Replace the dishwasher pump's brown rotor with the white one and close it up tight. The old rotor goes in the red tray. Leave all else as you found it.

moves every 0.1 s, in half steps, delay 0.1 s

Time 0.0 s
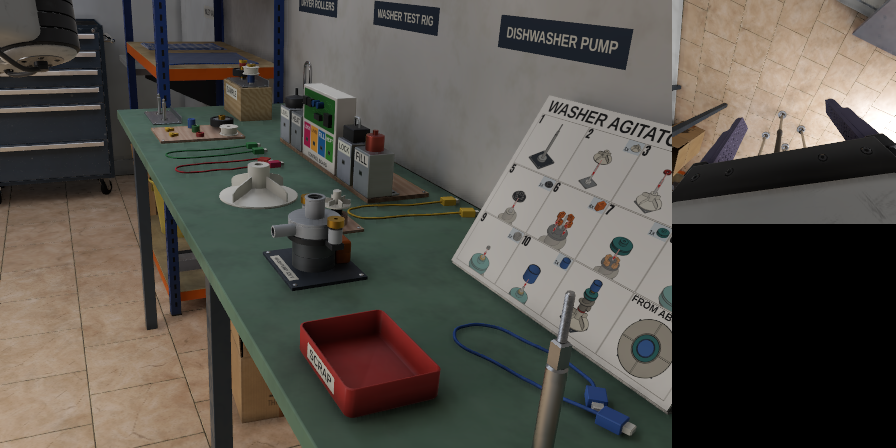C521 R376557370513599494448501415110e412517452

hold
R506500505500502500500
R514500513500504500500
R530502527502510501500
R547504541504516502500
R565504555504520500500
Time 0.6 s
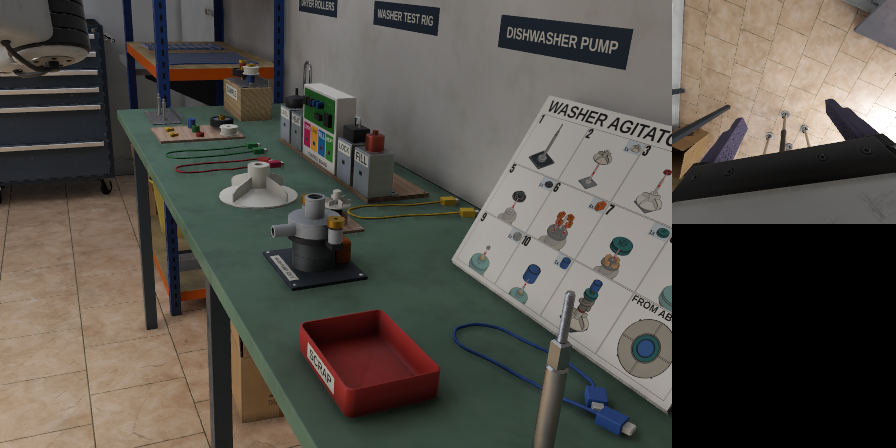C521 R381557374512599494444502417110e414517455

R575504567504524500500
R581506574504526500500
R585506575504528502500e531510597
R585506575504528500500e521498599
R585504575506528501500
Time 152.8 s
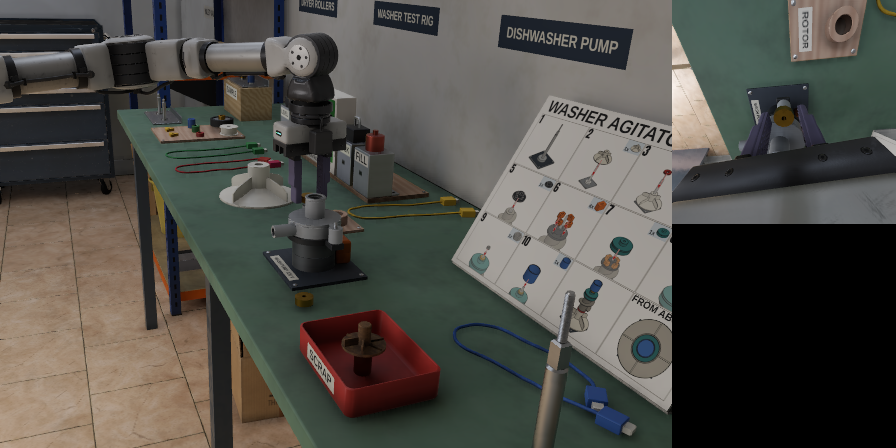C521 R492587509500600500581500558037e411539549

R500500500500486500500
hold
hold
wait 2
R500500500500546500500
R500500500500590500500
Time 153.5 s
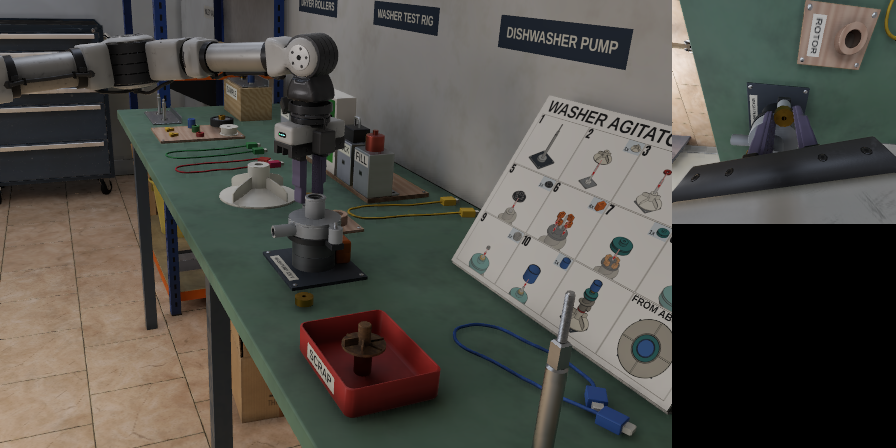C521 R492587509500600500575500566026e411539549

R500500500502612501500
R500500500502614501500e503508497
R500500500502614501500
R500500500502614501500
R500500500502614501500
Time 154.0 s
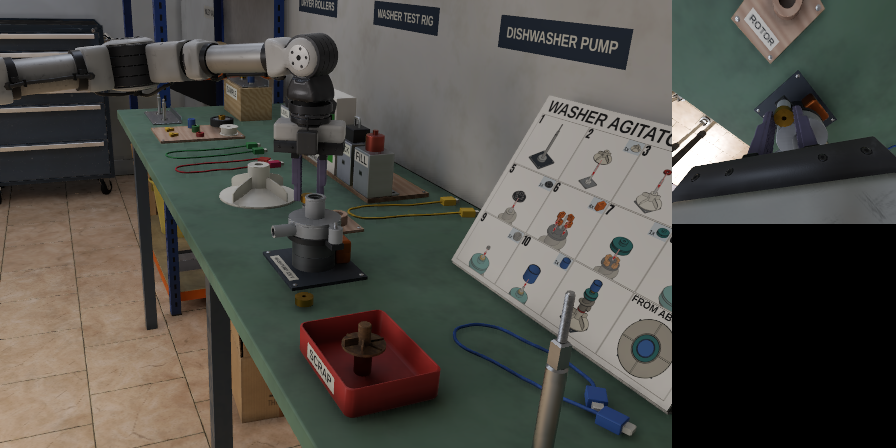C521 R492587509500600500598500481026e411541549

R500500500502614501500
R500500500502614501500
R500500500502614501500
R500500500503614499500
R500500500503614499500
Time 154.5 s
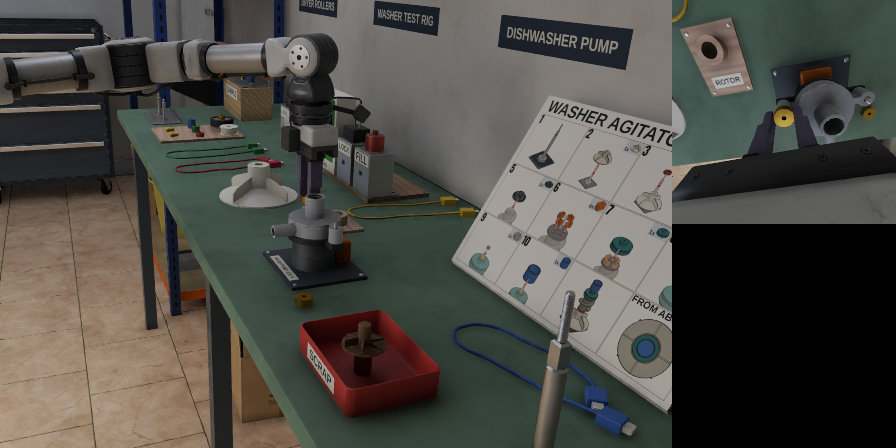C521 R492587509500600499535499407026e411540549

R500500500503614499500
R500500500503614499500e500504500
R500500500503614499500
R499500502503614499500
R499500502503614499500
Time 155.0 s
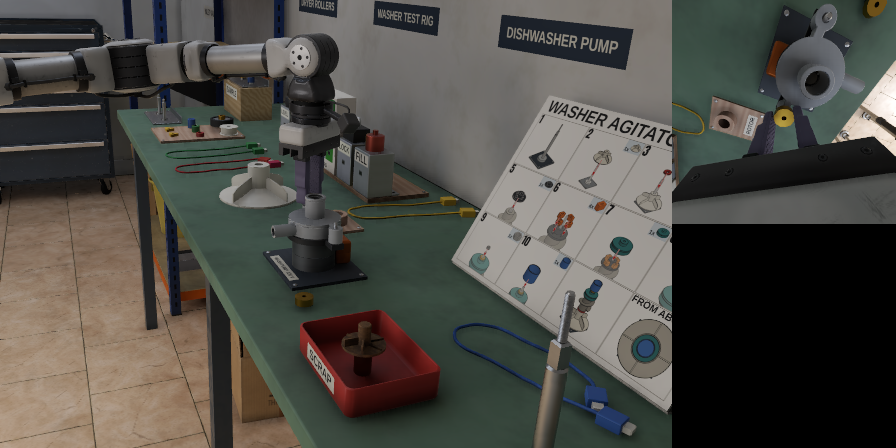C521 R492588509500600499439499421026e411541549

R499500502503614499500
R500500500503614497500
R500500500503614497500
R500500500503614499500
R500500500501614498500e502506501
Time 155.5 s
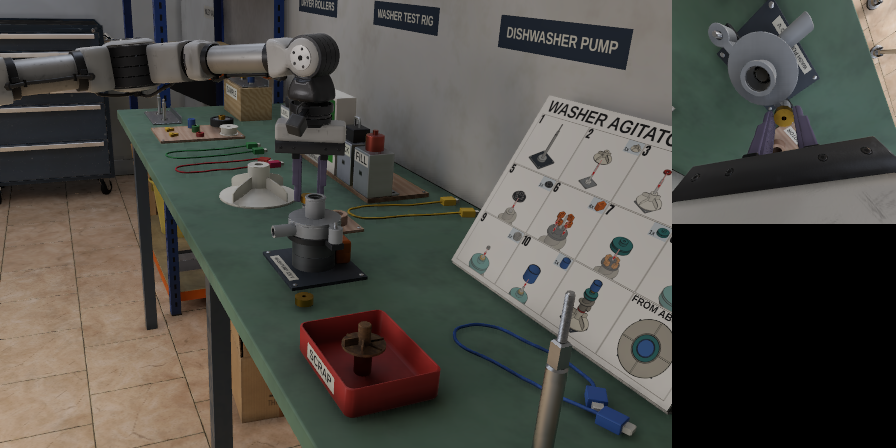C521 R492588509499600500401499510026e411541549

R499500502501614498500
R499500502501614498500
R502500501501612498500
R502500501500612500500
R500500500500614500500
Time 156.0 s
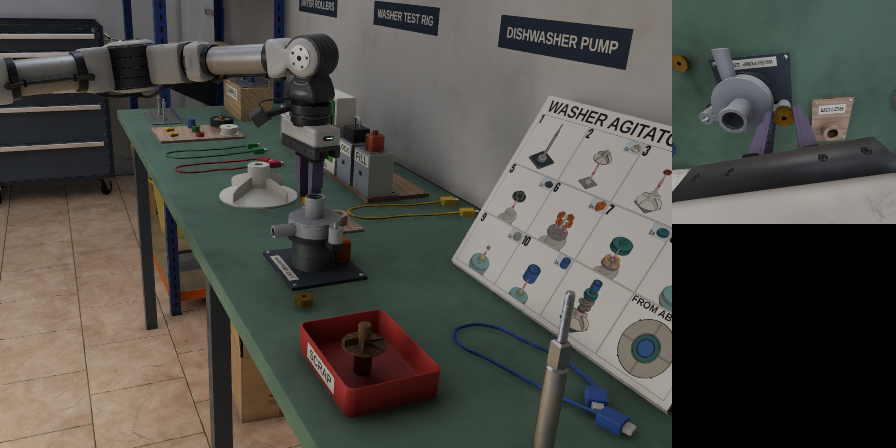C521 R492588509500600500456500590026e411541549

R500500500500608500511
R500500500500576500500
R500500500500540500500
hold
hold
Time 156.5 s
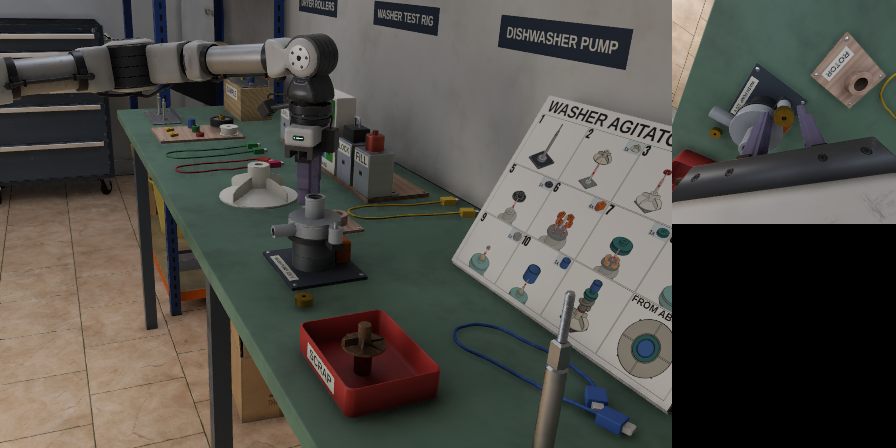C521 R492588509500600500531500595037e411541549

hold
hold
hold
R500500500500456500500e500506500
R500500500500410500500
R500500500501388498500
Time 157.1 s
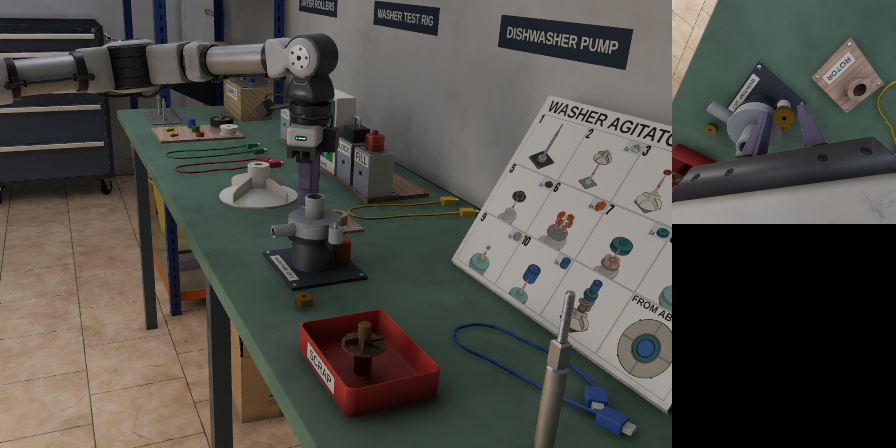C521 R492588509500600500512500599037e411541549

R502500501501386498500
R502500501498386499500
R500500500498386499500
R500500500500386500500
R500500500500386500500
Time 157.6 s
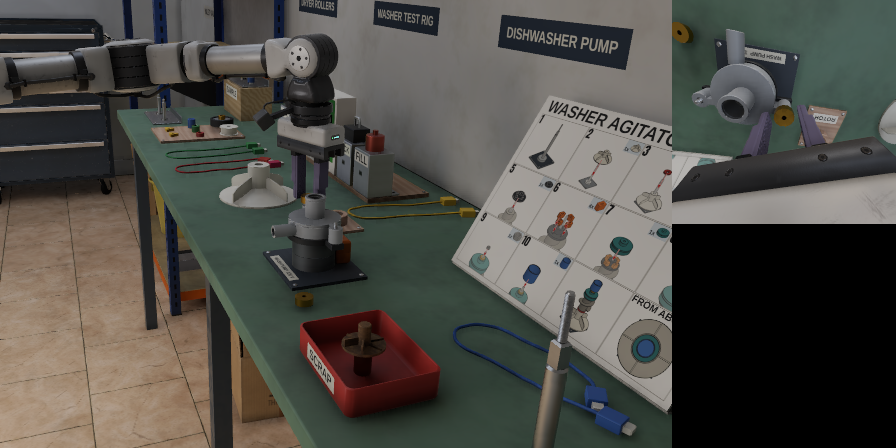C521 R492588509500600500422500562037e411541549

R500500500498386499500
R499500502498386499500e499506502
R500500500498386499500
R500500500500388500500
R500498500500388500500
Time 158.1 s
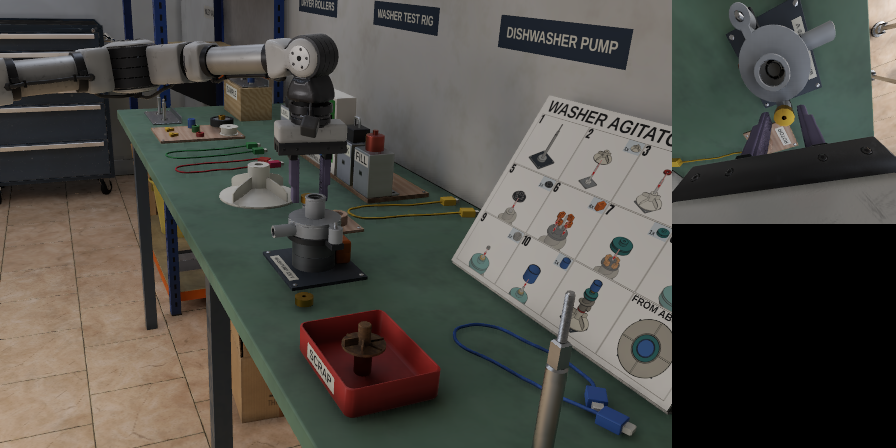C521 R492588509500600500406500466037e411541549

R498500499500386500500
R500502500499386497500
R500500500499386497500
R500500500500386500500
R501500498500386500500
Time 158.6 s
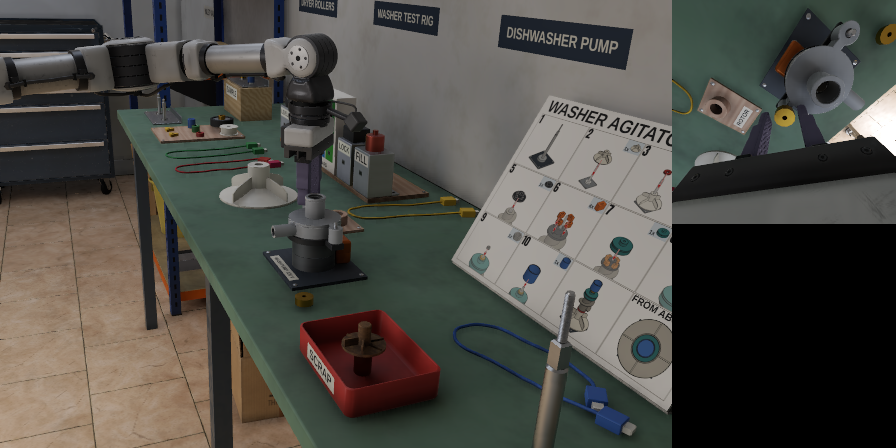C521 R492588509501600500480500402037e411540549

R500500500498386499500e499508502
R500500500498386499500
R500500500500386500500
R500500500500388500500
R500500500500386500500
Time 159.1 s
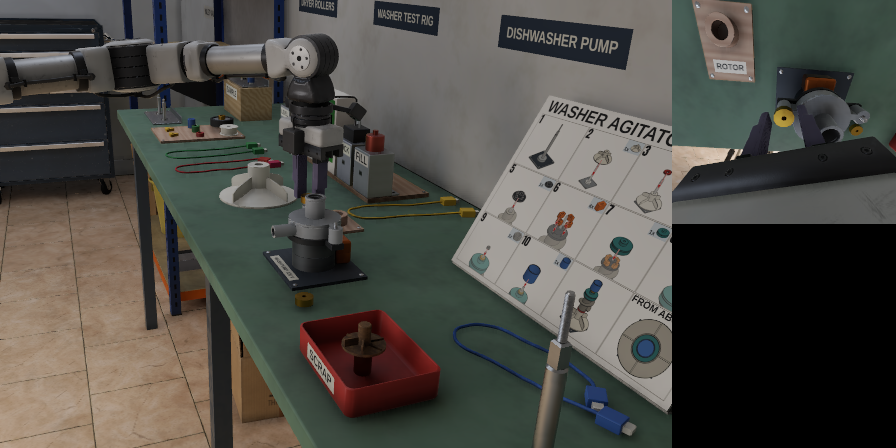C521 R492588509500600500573500431037e411541549

R499500502498386499500
R500500500500386500500
R500500500500386500500
R501500498500386500500
R500500500501394498463
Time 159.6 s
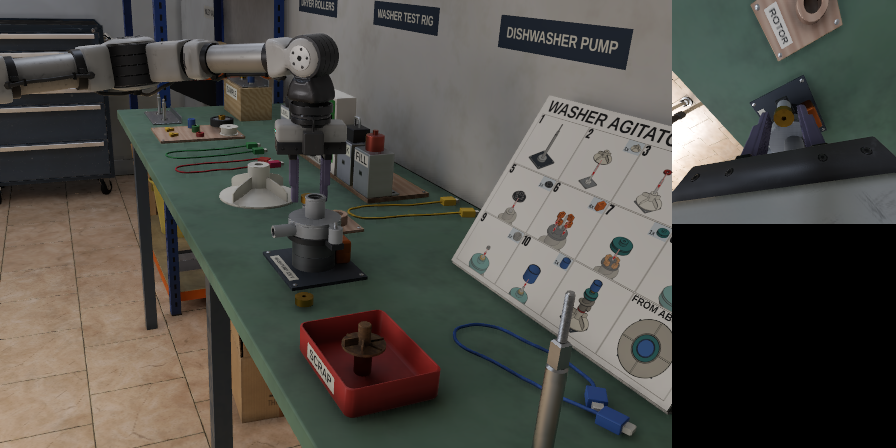C521 R492588509500600500597500526037e411540549

R500500500501426498500
R500500500500462500500
R500500500498486499500
hold
hold
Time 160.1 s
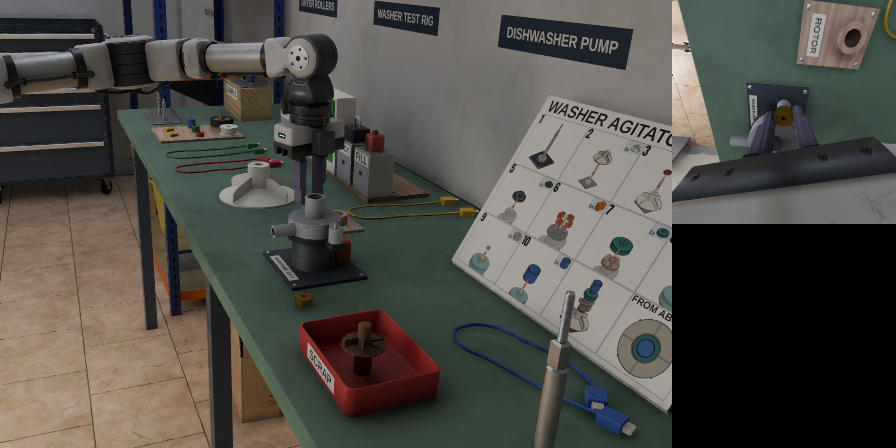C521 R492588509501600500575499566026e411540549

R500500500500500500500
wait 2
R500500500500546500500
R500500500501590503500
R500500500501612503500
R500500500502612501500e500510500
R500500500502614501500
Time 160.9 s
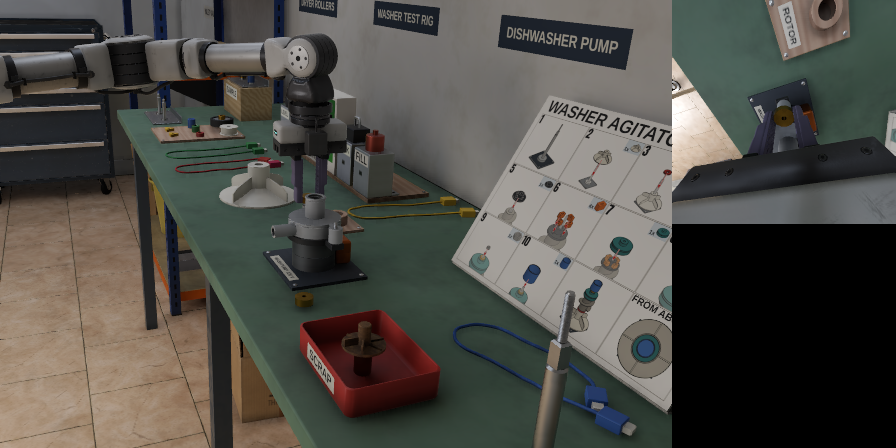C521 R492588509500600500598500522026e411540549

R500500500502614501500
R500500500502614501500
R500500500502614501500
R500500500504614502500
R500500500504614502500
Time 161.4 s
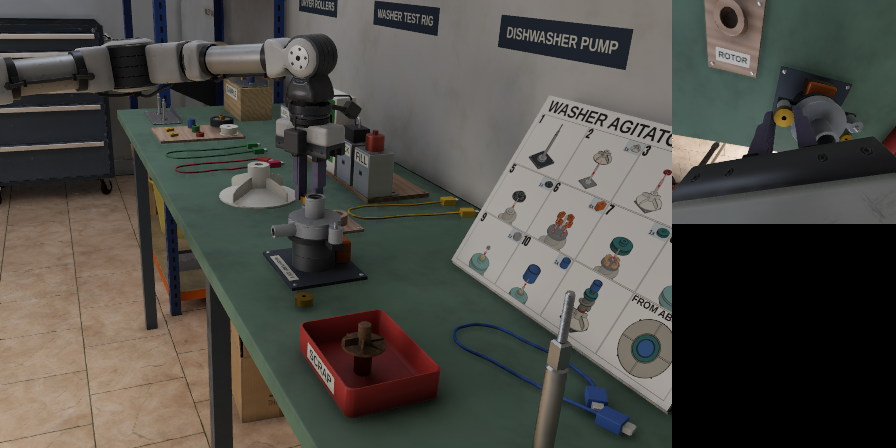C521 R492588509501600499570499428026e411541549

R500500500504614502500
R500500500504614502500
R499500502504614500500
R499500502504614500500
R500500500504614500500e501506498
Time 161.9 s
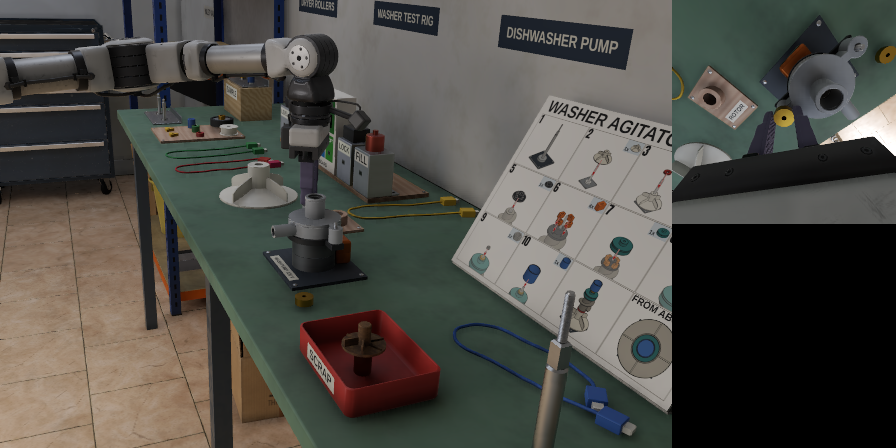C521 R492588509500600499476499403026e411541549

R500500500504614500500
R500500500504614500500
R500500500503614499500
R500500500503614499500
R500500500503614499500
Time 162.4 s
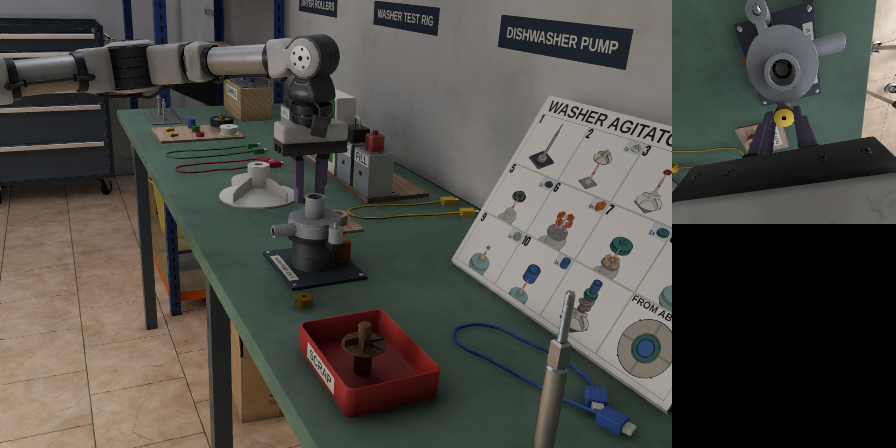C521 R492588509499600499405499470026e411541549

R500500500501614498500
R500500500501614498500
R500500500501614498500
R500500500501614498500e496506505
R500500500501614498500
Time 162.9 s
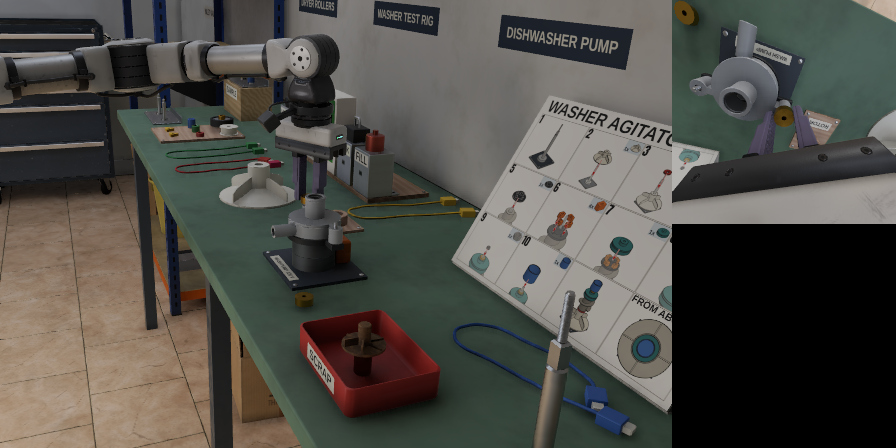C521 R492588509499600500424499565026e411541549

R500500500500614500500
R500500500500614500500
R500500500500606500511
R500500500500574500500
R500500500500540500500
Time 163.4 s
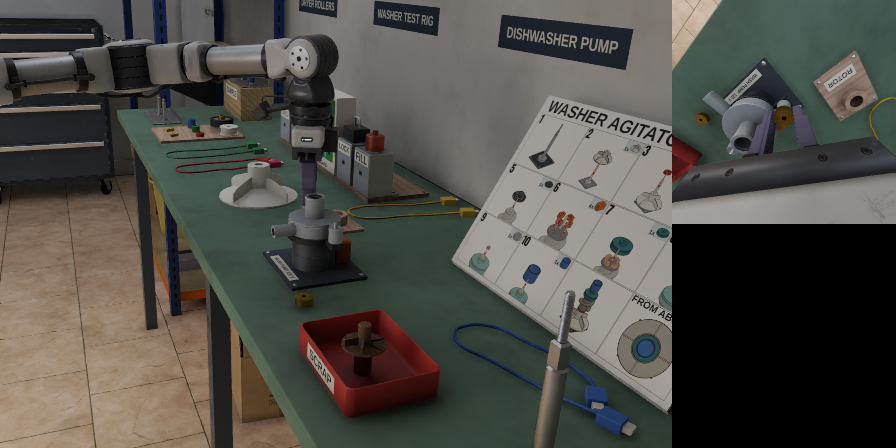C521 R492588509500600500514500599026e411541549

R500500500500516500500
hold
hold
hold
hold
R500500500500464500500
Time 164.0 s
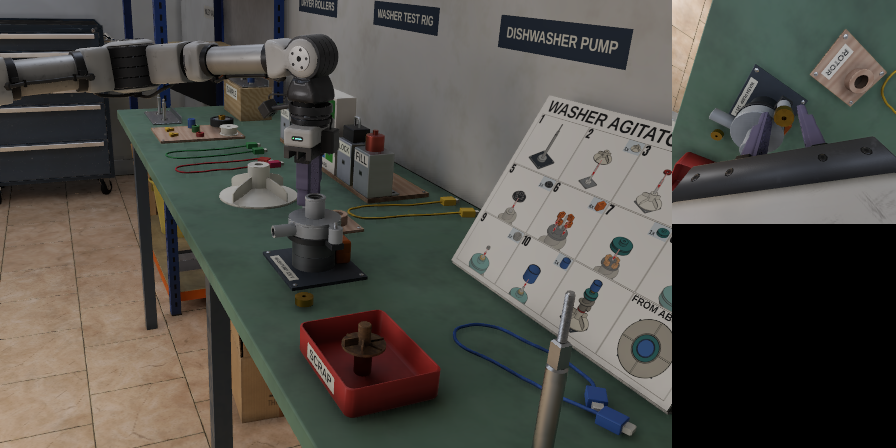C521 R492588509500600500532500595037e411541549

R500500500500426500500
R500500500500410500500e497506501
R500500500500408500500
R500500500500408500500
R502498501501414498463
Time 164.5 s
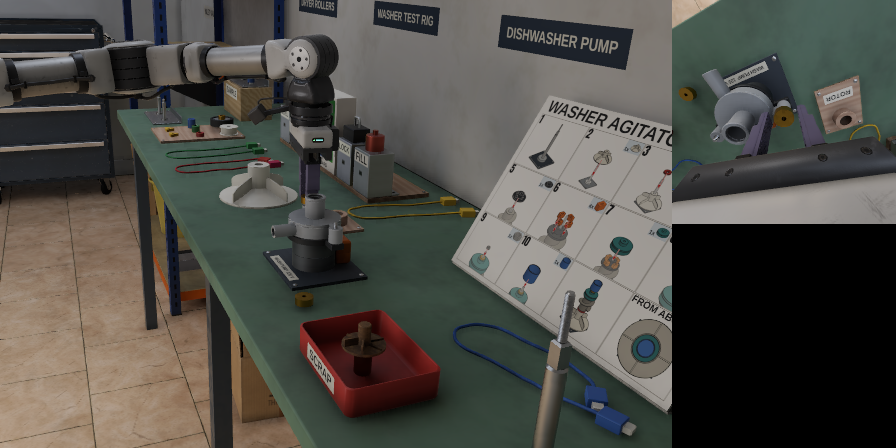C521 R492588509500600500467500594037e411542549

R500500500499438497500
R500500500498466499500
hold
R500500500
R500500500500498500500
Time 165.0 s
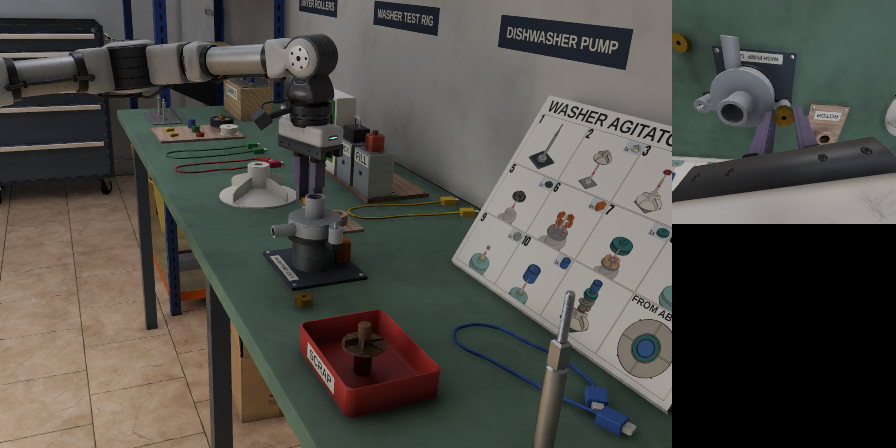C521 R492588509500600500434500575026e411541549

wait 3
R500500500502534501500
R500500500502568501500
R500500500502588501500
R500500500502586501500
R500500500500564500500
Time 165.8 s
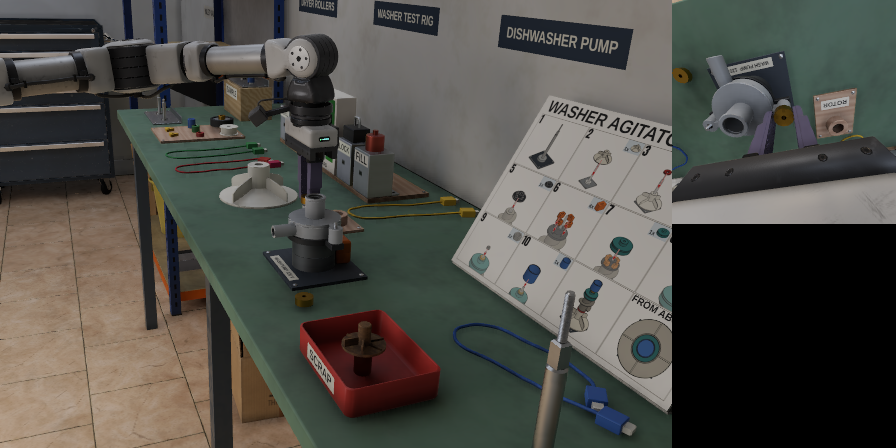C521 R492588509500600500465500594026e411541549

R498500499500538500500
R497500501500520500500
hold
hold
R498500499501534503500
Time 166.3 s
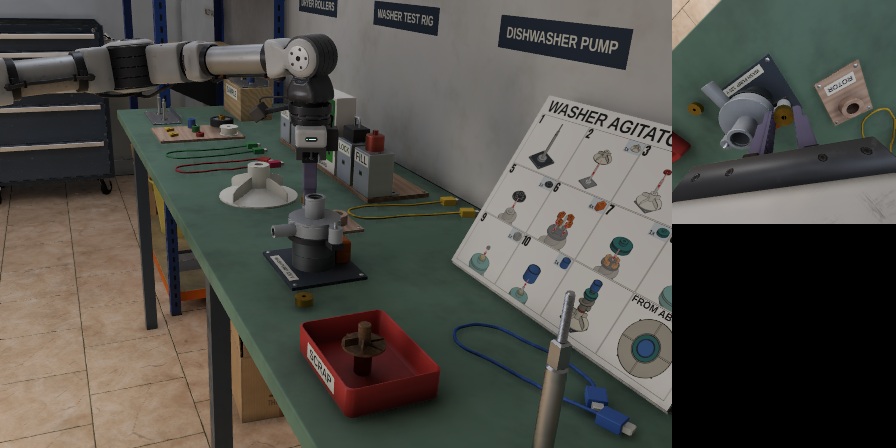C521 R492588509501600500493500600025e411541549

R498500499501558503500
R499500502502550501500
R499500502
hold
hold
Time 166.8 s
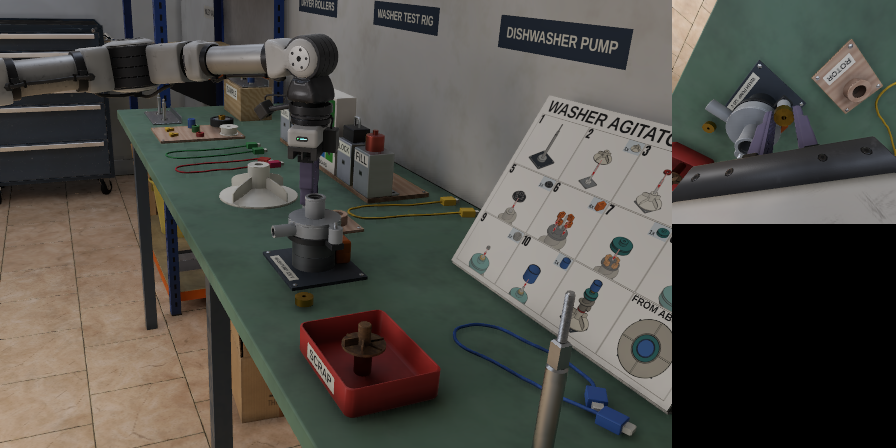C521 R492588509500600500519500598026e411541549

R500500500500506500511
hold
hold
hold
hold
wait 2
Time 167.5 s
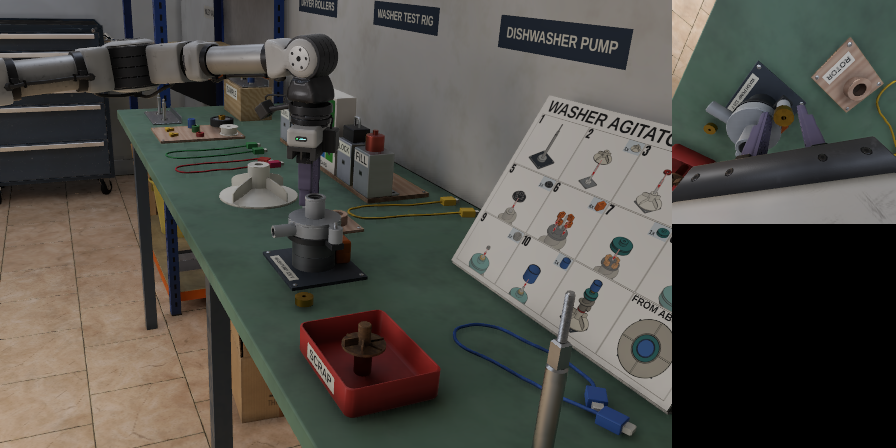C521 R492588509500600500521500598037e411541549

hold
R500494500
R500484500
R500468500500494500500
R499458497500484500507
R499452487500464500500
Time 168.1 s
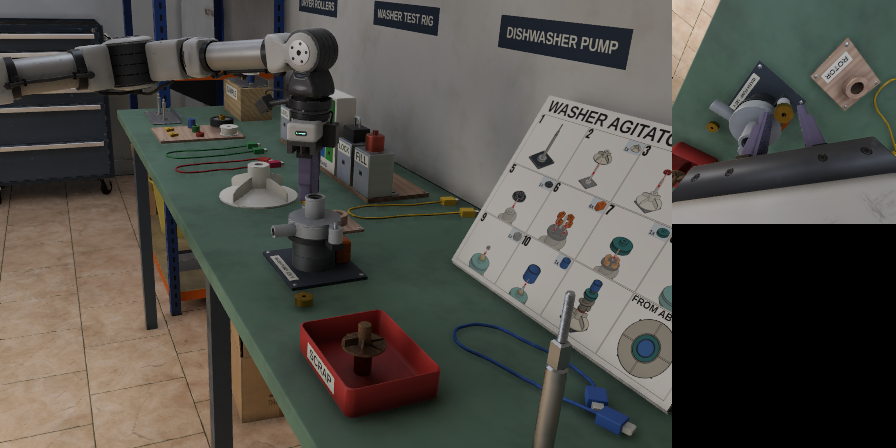C521 R492585509500600500521500598037e411539549

R501456474500442500500
R501468454500420500500e516488474
R501482439500406500500
R502494428498398499500
R501498424498396499500
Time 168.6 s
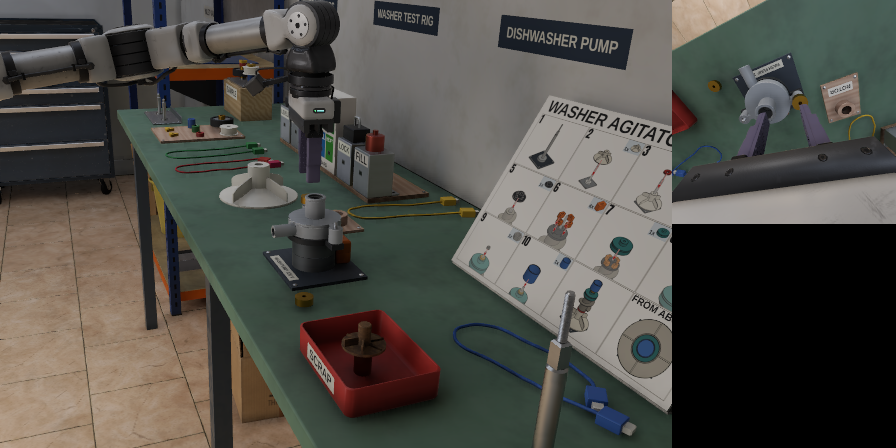C521 R492575500500600500465500594044e414535543

R502502422498394499500
R501506424500394500500
R500514426500394500500
R500522428498394499500
R501534435498394499500
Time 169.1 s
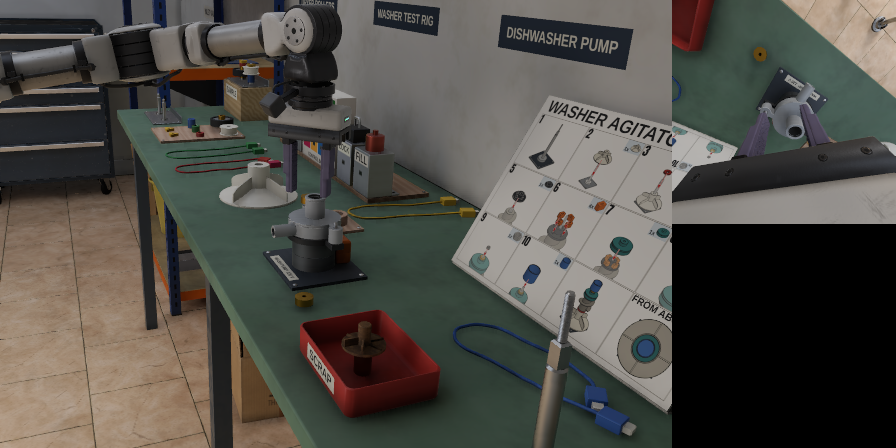C521 R492576481500600501404500527044e420534533

R500546441498394499500
R501556448498394499500
R500562456500396500500
R500566465501398498500
R500564471501404498500
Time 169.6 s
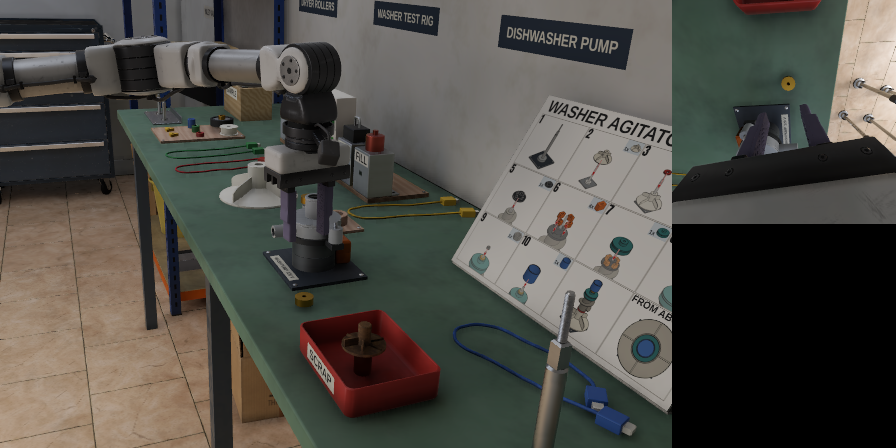C521 R492588466500600500422500438044e424538524

R500556480498418499500
R501544487498436499500
R501524494498464499500e500518500
Re499510502
R500500500500498500500
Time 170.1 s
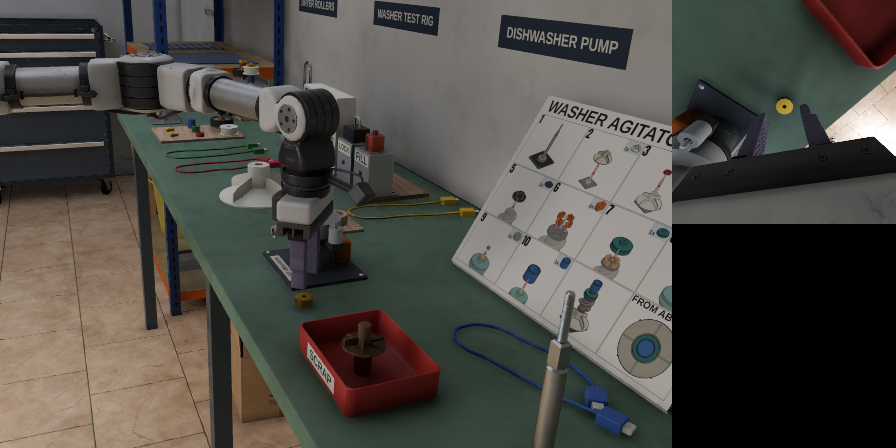C521 R493601461500600500474500403044e425544522

hold
R500502500
R500506500
R500514500
R500526500
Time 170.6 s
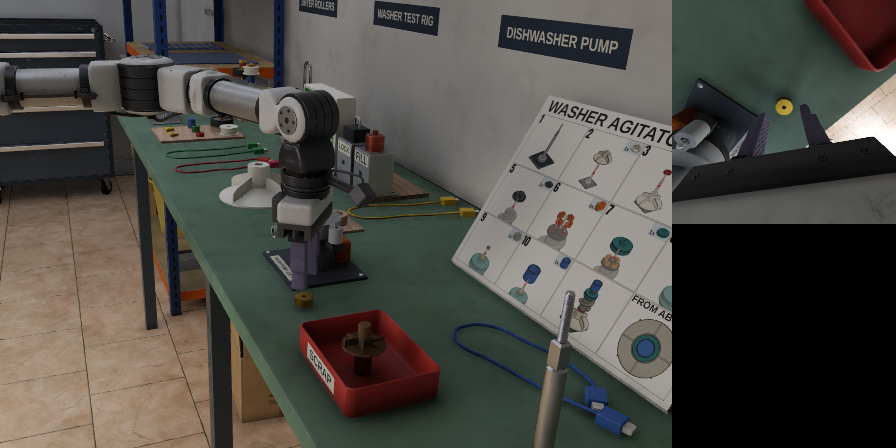C521 R493602461500600500475500403044e425545522

R500534500
R499534502
R497528501
R500516500
R501506498
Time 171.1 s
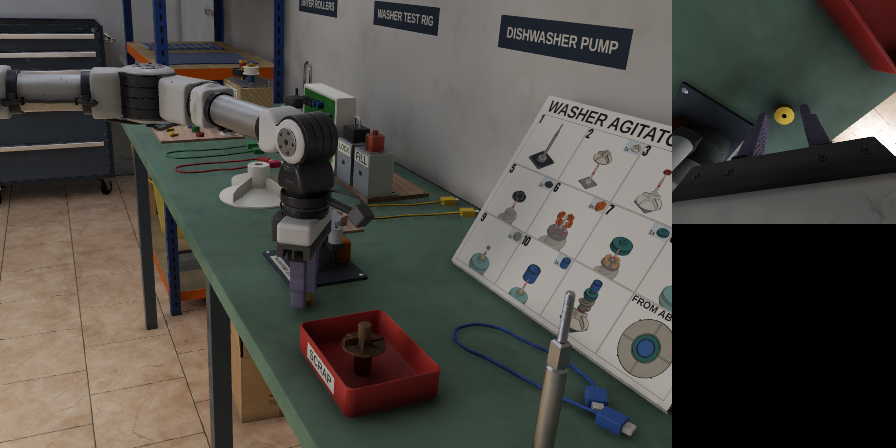C521 R492609461500600500475500403044e425549522

hold
R500500500500500500460
R500500500500500500460
R500500500500500500460
hold
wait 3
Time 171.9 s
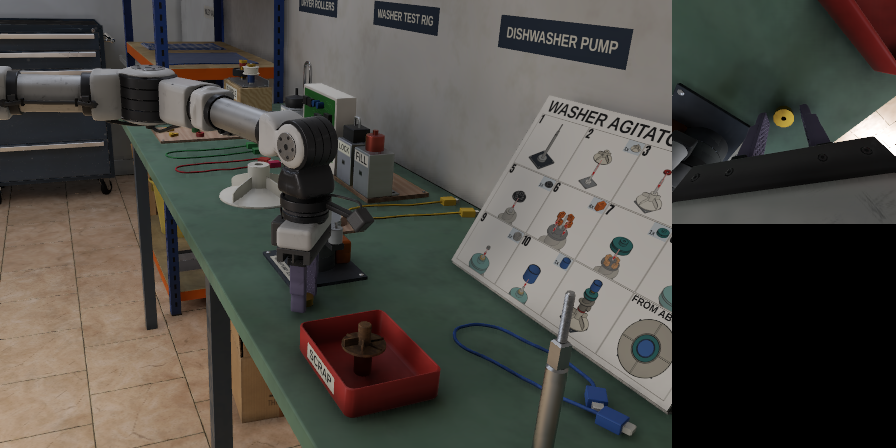C521 R492610461500600500475500403038e425549522

R500500500500500500469
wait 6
R500492500
R500484500
R500472500500498500500
R499462502500492500500
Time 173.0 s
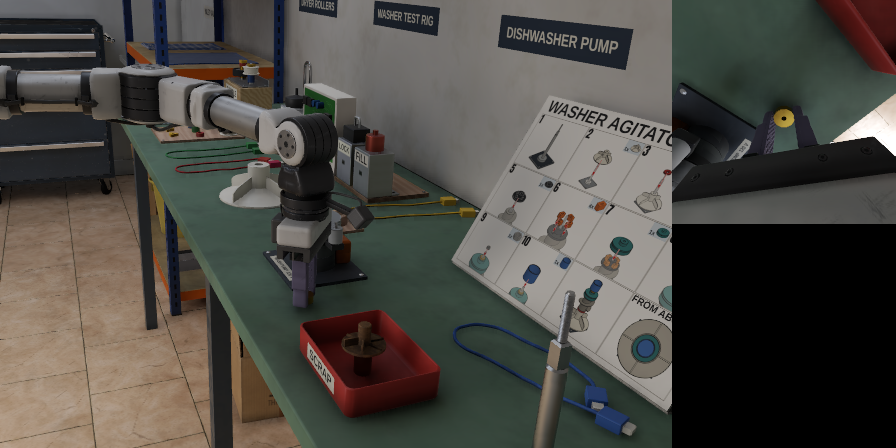C521 R492609461500600500475500403026e425548522

R501452503500476500500
R504448506500458500500
R506448511500438500500
R508452517500420500500
R510454522500408500500
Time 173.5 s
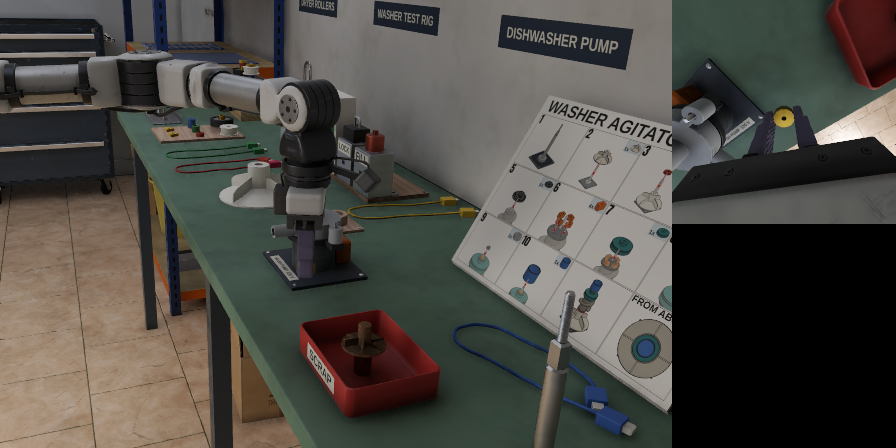C521 R493597462500600500504500400026e425542522

R512458523500404500500
R513458525500402500500
R513458525500400500500
R513462525501400498500
R514466528501400498500
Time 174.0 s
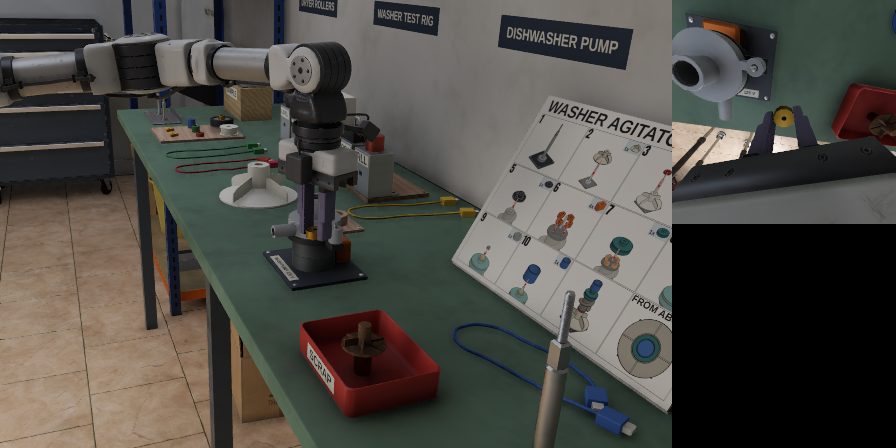C521 R496585468500600500578500437026e424536523

R516476533500402500500
R518484539498402499500e500496504
R520494539498402499500
R520502539500404500500
R518510534500416500500
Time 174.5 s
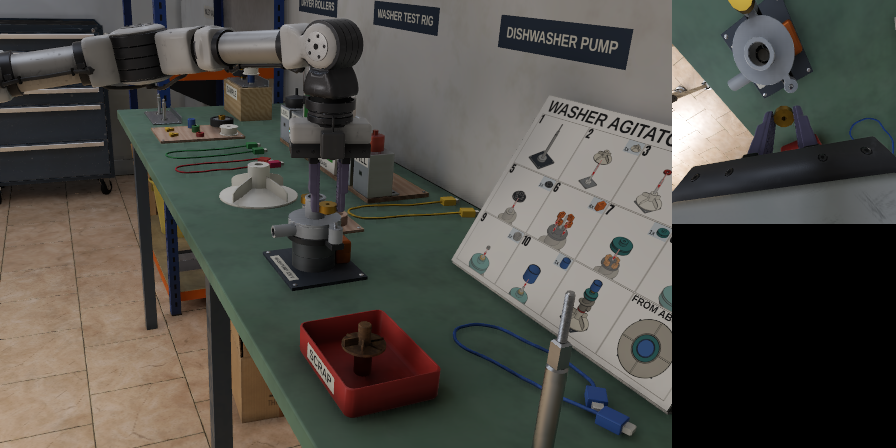C521 R500580477500600500598500521026e423533524

R513516525501434498500
R507520514501456498500
R503520508500474500500
R501514503500488500500
hold
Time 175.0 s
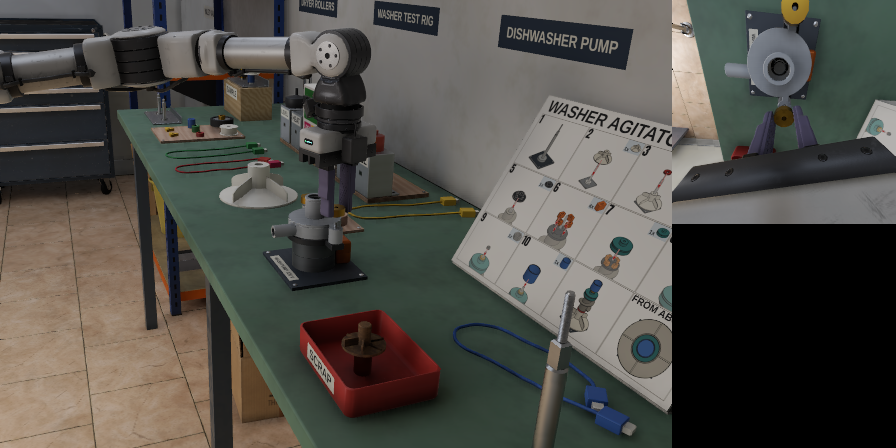C521 R503584483500600500574500567026e423534525

hold
R500498500
hold
R500502500
R500504500
R500508500
R500510500
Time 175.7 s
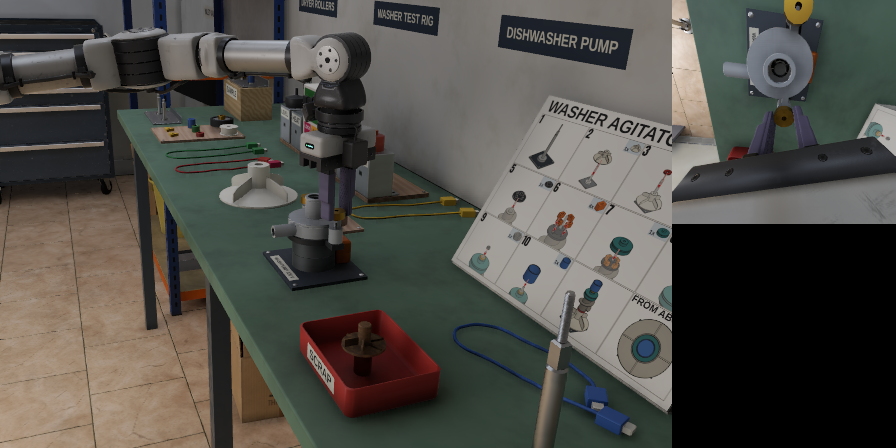C521 R503585483500600500573500569026e423535525

R500512500
R500510500
hold
hold
R500502500500544500500
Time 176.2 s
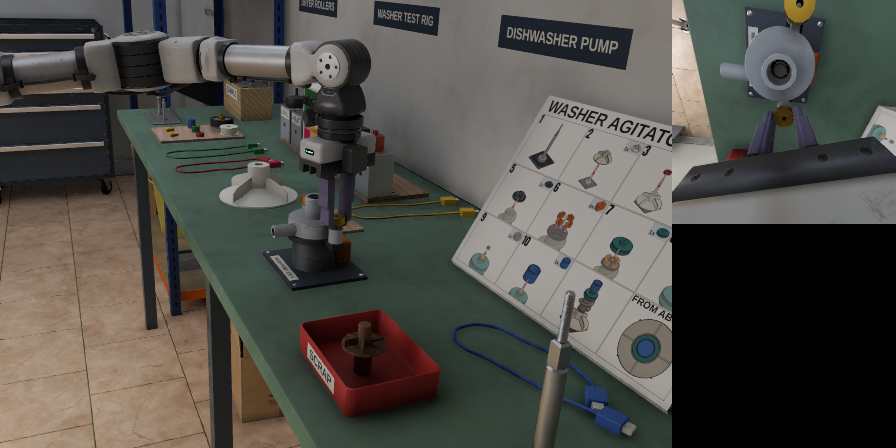C521 R503587483500600500573500569026e423536525

R500502500500590500500
R500502500502614501500
R500502500502616501500
R500502500502614501500
R500502500502614501500
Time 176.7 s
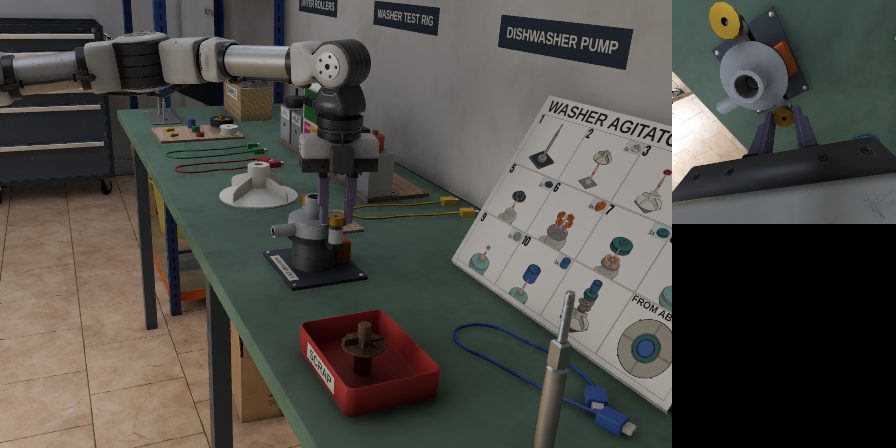C521 R503587483500600500600500504026e423536525

R500502500502616501500
R500502500502616501500
R500502500502614501500
R500502500502614501500
R500502500503616499500
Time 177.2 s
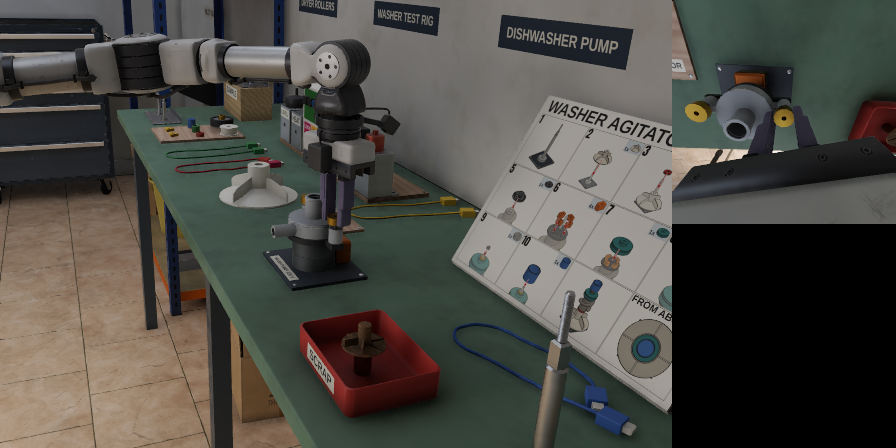C521 R503587483500600499555499417026e423537526

R500502500504616500500
R500502500504614500500
R500502500504614500500
R500502500504616500500
R500502500504616500500e501510498
